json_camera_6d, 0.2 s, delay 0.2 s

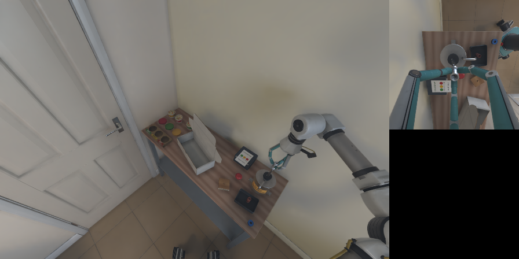R 415 179 775, 0 68 73, -96 20 -18, 14, tips 0 -12 199, 12 7 199, -13 8 199. Base. Camera 975, -1 -68 -74
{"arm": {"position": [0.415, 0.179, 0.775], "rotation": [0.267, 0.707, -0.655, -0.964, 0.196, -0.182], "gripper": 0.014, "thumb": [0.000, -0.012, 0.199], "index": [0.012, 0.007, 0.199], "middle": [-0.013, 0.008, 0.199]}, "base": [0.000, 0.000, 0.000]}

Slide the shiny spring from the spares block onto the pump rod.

{"arm": {"position": [0.420, 0.186, 0.782], "rotation": [0.266, 0.706, -0.656, -0.964, 0.199, -0.177], "gripper": 0.000, "thumb": [0.000, -0.006, 0.197], "index": [0.003, 0.002, 0.196], "middle": [-0.004, 0.002, 0.196]}, "base": [0.000, 0.000, 0.000]}
